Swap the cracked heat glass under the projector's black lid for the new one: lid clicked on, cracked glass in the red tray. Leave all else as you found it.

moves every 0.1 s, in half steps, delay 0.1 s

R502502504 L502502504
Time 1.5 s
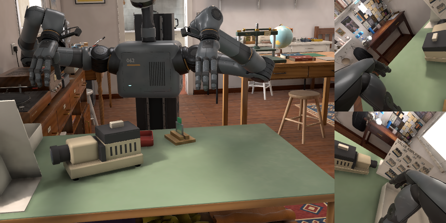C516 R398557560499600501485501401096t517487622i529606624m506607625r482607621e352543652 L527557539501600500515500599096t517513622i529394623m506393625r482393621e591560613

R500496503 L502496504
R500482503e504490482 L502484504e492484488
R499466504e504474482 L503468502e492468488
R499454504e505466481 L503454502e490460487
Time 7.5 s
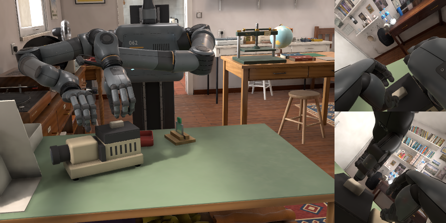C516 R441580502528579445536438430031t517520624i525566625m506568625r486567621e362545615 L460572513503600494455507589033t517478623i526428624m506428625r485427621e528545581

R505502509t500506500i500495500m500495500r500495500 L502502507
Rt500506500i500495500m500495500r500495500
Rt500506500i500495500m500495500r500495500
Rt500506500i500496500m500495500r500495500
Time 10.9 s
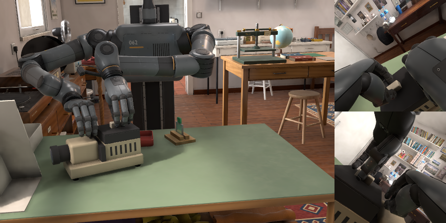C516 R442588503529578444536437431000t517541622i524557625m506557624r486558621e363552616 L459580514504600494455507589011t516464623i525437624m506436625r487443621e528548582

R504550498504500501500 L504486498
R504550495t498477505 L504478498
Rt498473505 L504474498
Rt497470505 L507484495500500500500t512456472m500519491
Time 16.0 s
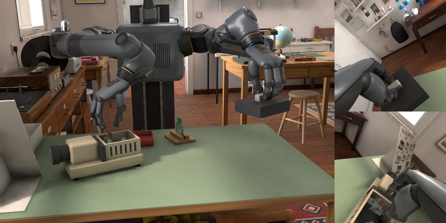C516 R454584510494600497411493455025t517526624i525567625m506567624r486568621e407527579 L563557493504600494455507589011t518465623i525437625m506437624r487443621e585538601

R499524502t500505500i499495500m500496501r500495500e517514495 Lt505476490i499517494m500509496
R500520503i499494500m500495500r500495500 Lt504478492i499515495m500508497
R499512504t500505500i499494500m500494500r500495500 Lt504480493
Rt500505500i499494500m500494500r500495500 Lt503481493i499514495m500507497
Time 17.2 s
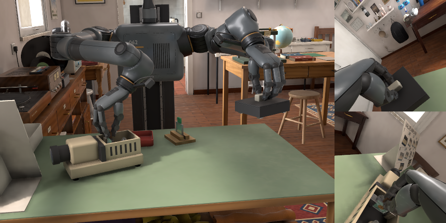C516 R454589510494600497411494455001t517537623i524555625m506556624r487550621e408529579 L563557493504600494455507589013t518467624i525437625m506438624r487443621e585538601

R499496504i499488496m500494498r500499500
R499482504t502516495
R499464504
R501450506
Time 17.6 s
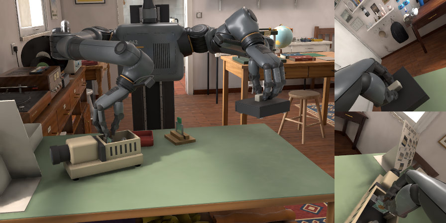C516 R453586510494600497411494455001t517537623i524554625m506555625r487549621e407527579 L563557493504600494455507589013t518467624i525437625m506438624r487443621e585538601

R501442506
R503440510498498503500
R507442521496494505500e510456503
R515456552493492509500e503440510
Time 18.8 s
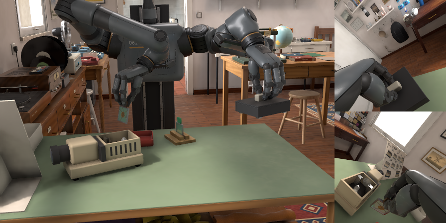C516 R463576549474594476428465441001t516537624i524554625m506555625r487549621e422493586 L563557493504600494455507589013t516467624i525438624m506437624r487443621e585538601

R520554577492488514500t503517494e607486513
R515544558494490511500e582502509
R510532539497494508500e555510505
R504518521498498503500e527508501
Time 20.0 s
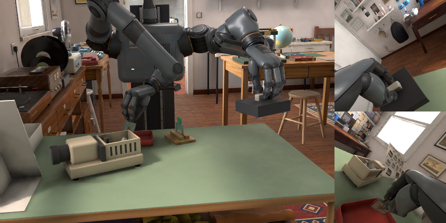C516 R465594561467589467437454438001t517537624i524554625m506555625r487549621e443496587 L563557493504600494455507589013t516467624i525438624m506437624r487443621e585538601

R504526508
R510520513
R515516517 Lt504482494i499509497m500506498
R515518517
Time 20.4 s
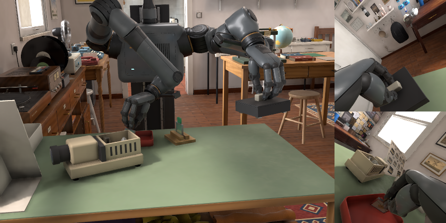C516 R466600562467588467437453438001t517537624i524554625m506555625r487549621e447500586 L563557493504600494455507589013t516467624i525438624m506437624r487443621e585538601

R513520516
R512522514t504518493
R512524514
R510526513
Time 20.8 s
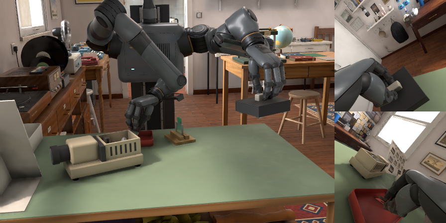C516 R469603565467588466438453438003t517534624i524553625m506554624r487549621e451504586 L563557493504600494455507589013t517467624i525438624m506437624r487443621e585538601

R508528512503500500500t503516495i499493497m500497498
Rt501507498i500498499m500498499
R500512503t499502499i500501500m500499500r500501500
Rt499502499i500502500m500500501r500502500
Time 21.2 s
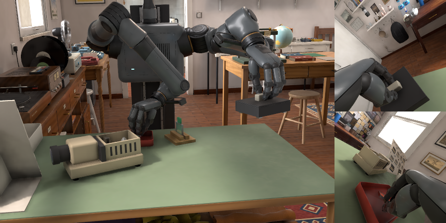C516 R470607567466588466438452438009t517529625i524553625m506556624r487549621e453507586 L563557493504600494455507589013t517467624i525438624m506437624r487443621e585538601

Rt500502499i500502500m500501500r500503500
Rt500502499i500503500m500502499r500503500
Rt500499499i501507500m500505499r499507500
Rt500498499i501511500m500508500r499512500
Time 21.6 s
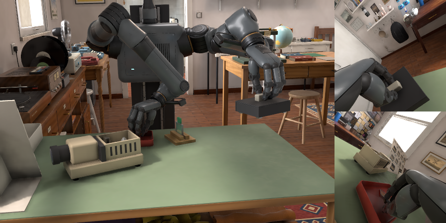C516 R470607567467588467438453437011t517529624i524556625m506558624r487552621e452507586 L563557493504600494455507589013t517467624i525438624m506437624r487443621e585538601

Rt500498499i501509499m500506500r499511500
Rt500501500i500503500m500502501
hold
Rt500502500m500499500
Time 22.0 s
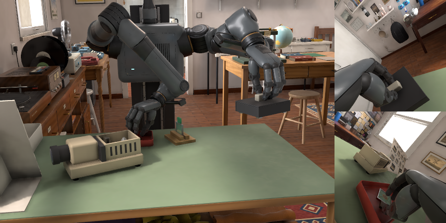C516 R470607567467588467438453437019t517529624i525565625m506564625r486563621e452507586 L563557493504600494455507589013t517467624i525438624m506437624r487443621e585538601

hold
hold
R508500512
R515496520
R518480519
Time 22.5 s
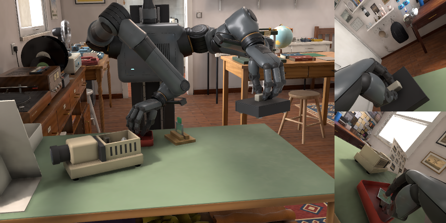C516 R472607568467589467437453437017t517530624i525564625m506563624r486564621e454507586 L563557493504600494455507589013t517467624i525438624m506437624r487443621e585538601

R518462516500502500500t500497500i500503500m500503500r500503500
R520448513504506495500m500504500r500504500
R525440510506510489500
R544440499511516483500e482454513 Lt502482494i499510497
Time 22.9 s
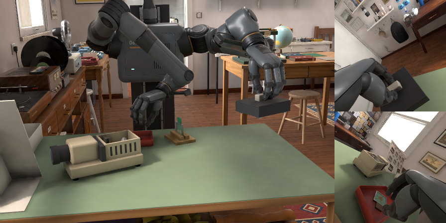C516 R477596571469590471433457439023t517527624i525567625m506567624r486567621e451500588 L563557493504600494455507589013t517467624i525438624m506437624r487443621e585538601

R563444491515522478500e490464513
R578452485516524477500
R583466482516524477500
R582484481516524477500 L500502503
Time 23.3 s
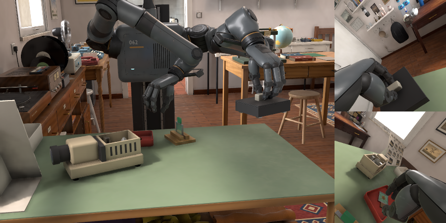C516 R496585568483598488416479450024t517527624i525567625m506567624r486568621e451496589 L563557493504600494455507589013t516467624i525438624m506437624r487443621e585538601

R579498484515522478500
R561506490511516483500
R541510494507510488500
R518510499503506492500
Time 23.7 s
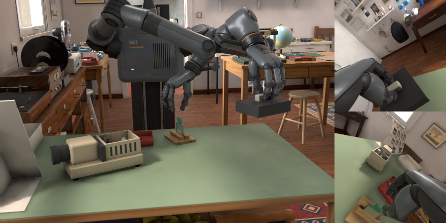C516 R507586565492600497409492459024t517527624i525567625m506567624r486568621e455503588 L563557493504600494455507589013t516467624i525438624m506437624r487443621e585538601

hold
hold
hold
R499514502
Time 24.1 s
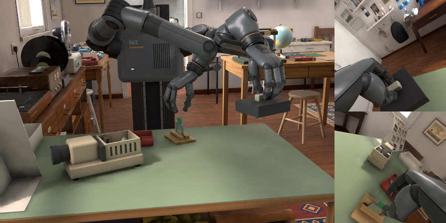C516 R508586565494600498409493460024t517527624i525567625m506567624r486568621e455503588 L563557493504600494455507589013t516467624i525438624m506437624r487443621e585538601

R497528500500498500500
R497534500
R496534502498498499500t500503500i500496500m500498500r500496500
R496528502t500506500i499494500m500495500r501494500
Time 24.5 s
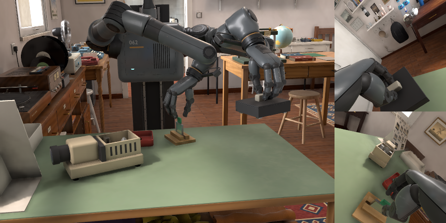C516 R507594565494600497409493458021t517528624i525565625m506566624r486566621e456506587 L563557493504600494455507589013t516467624i525438624m506437624r487443621e585538601

R498522503
R499512502t500505500i499494500m500495500r501494500
Rt500504500i499494500m500495500r501494500
R500502503t500504500i499494500m500495500r501494500
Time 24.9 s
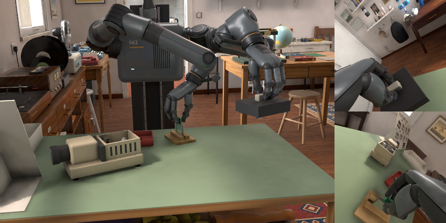C516 R507596565494600497409493458010t517533624i525559625m506561625r486559621e456508587 L563557493504600494455507589013t516467624i525438624m506437624r487443621e585538601

Rt500504500i499493499m500495500r501494500
Rt500504500i499494499m500495500r501494499
Rt500499500i500498500m500495500
Rm500495500
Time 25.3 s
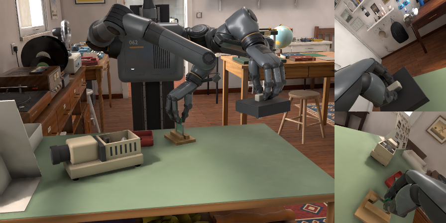C516 R507596565494600497409493458003t517535624i524554625m506555625r487552621e456508587 L563557493504600494455507589013t516467624i525438624m506437624r487443621e585538601

Rt501508498i500495498m500499499r500497500
Rt501516495i499492497m500499498
Rt502521493i499490496m500498498
Rm500496498
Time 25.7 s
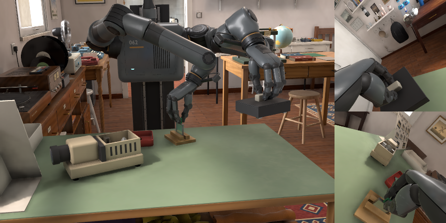C516 R507596565494600497409493458001t516537623i524554625m506556625r487549621e456508587 L563557493504600494455507589013t516467624i525438624m506437624r487443621e585538601

Ri499489496r500499500
Rt503517494m500494497
hold
L499500504
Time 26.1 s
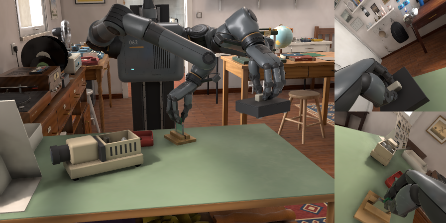C516 R507596565494600497409493458001t516537623i524554625m506556625r487549621e456508587 L563557493504600494455507589013t516467624i525438624m506437624r487443621e585538601

hold
hold
R498482503
R497462500
R489450491 L499498504
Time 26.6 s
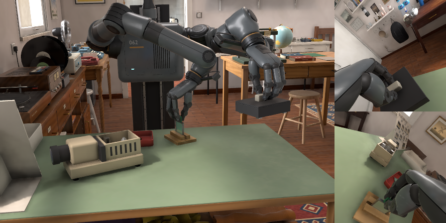C516 R507592565494600497409493458001t516537623i524554625m506556625r487549621e455506587 L563557493504600494455507589013t516467624i525438624m506437624r487443621e585538601

R475444480
R455444460500498500500
R439450442
R430458434500498500500
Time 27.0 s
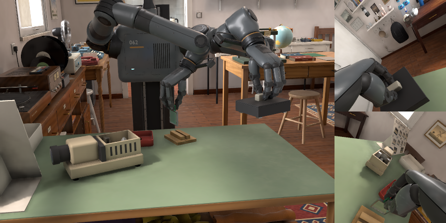C516 R499580556494600497410494458001t516537623i524554625m506556625r487549621e445498586 L563557493504600494455507589013t516467624i525438624m506437624r487443621e585538601

R427464432
R428470430499498502500
R426476429
R425484428
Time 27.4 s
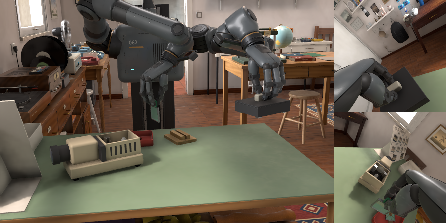C516 R482573539494600497410493456001t516537623i524554625m506556625r487549621e431494586 L563557493504600494455507589013t516467624i525438624m506437624r487443621e585538601

R425488428500498500500
R425496428
R425502428
R428508430497498500500
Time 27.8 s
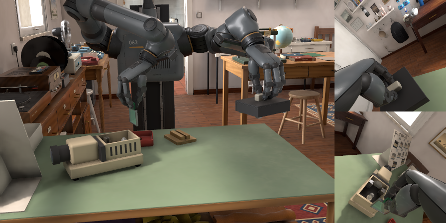C516 R464572520494600497411494455001t516537623i524554625m506556625r487549621e421495585 L563557493504600494455507589013t516467624i525438624m506437624r487443621e585538601

R434512435
R447512451e497524490
R464510469
R484504488
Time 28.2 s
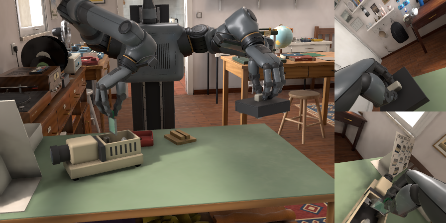C516 R453574510494600497411493455001t516537623i524554625m506556625r487549621e417498584 L563557493504600494455507589013t516467624i525438624m506437624r487443621e585538601

hold
hold
Rt504517494i499488495
R499502504
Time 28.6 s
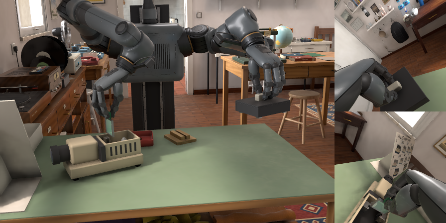C516 R454574510494600496411493455001t517537623i524554625m506556625r487549621e417498584 L563557493504600494455507589013t516467624i525438624m506437624r487443621e585538601

R498504503500502500500
R498506503499506502500
R499508502499508502500
R499508502497506500500
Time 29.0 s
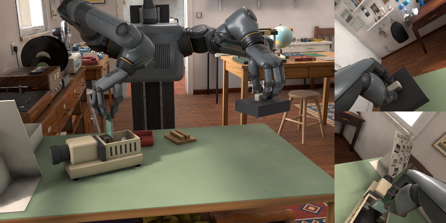C516 R453575509493600496409492459001t517537624i524554625m506556624r487549621e418499584 L563557493504600494455507589013t516467624i525438624m506437624r487443621e585538601

R499510504497504500500
R499510504
R499512504
R499512504
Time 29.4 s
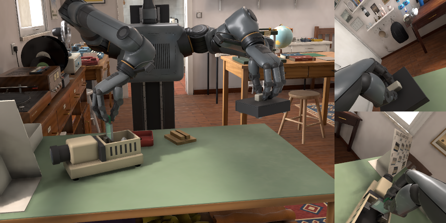C516 R453577510493600495409492460001t517537624i524554625m506556624r487549621e419500583 L563557493504600494455507589013t516467624i525438624m506437624r487443621e585538601

R500512503
R500512503
R499512504
R499510504
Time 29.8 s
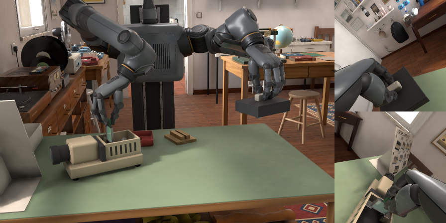C516 R453580509493600495409492460001t517537624i524554625m506556624r487549621e419501583 L563557493504600494455507589013t516467624i525438624m506437624r487443621e585538601

R499510504
R499512504
R499512504
R499510504
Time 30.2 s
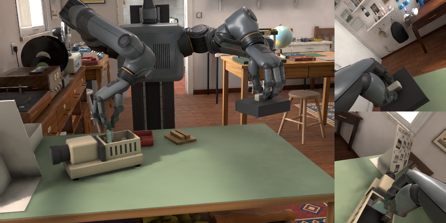C516 R453582510493600495409492460001t517537624i524554625m506556624r487549621e420502582 L563557493504600494455507589013t516467624i525438624m506437624r487443621e585538601

R499510504
R500512503
R500512503 Lt504482494
R499512504
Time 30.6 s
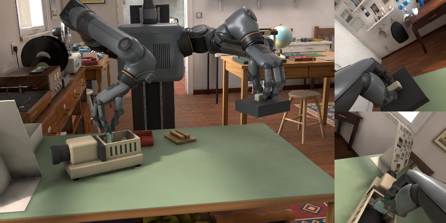C516 R453585510493600495409492460001t517537624i524554625m506556624r487549621e420504582 L563557493504600494455507589013t517467624i525438624m506437624r487443621e585538601

R499512504
R499510504
R500510503
R500510503
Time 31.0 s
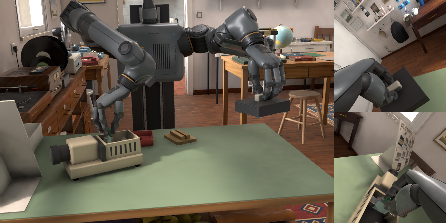C516 R453588510493600495409492460001t517537624i524554625m506555624r487549621e420505581 L563557493504600494455507589013t517467624i525438624m506437624r487443621e585538601

R499512504
R499512504
R499508504
R499500504
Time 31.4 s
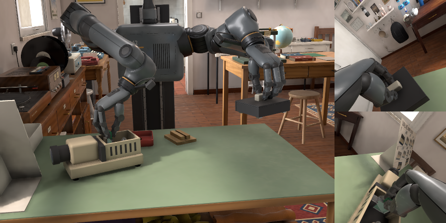C516 R453589510493600495409491460001t517537624i524554625m506555624r487549621e420506581 L563557493504600494455507589013t517467624i525438624m506437624r487443621e585538601

hold
hold
hold
hold
hold
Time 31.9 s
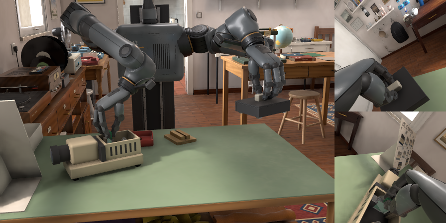C516 R453589510493600495409492460001t517537624i524554625m506555624r487549621e420506581 L563557493504600494455507589013t517467624i525438624m506437624r487443621e585538601

Rt503512496i499492497m500496498 L493500505
Rt501503499i500498499m500499499 L487500507
Rt500499500i500501500m500501500r500501500 L478500508
R498498503t500499500i500501500m500501500r500502500 L468500511
R498482503t500498500i500502500m500502500r500503500 L444500516500502500500
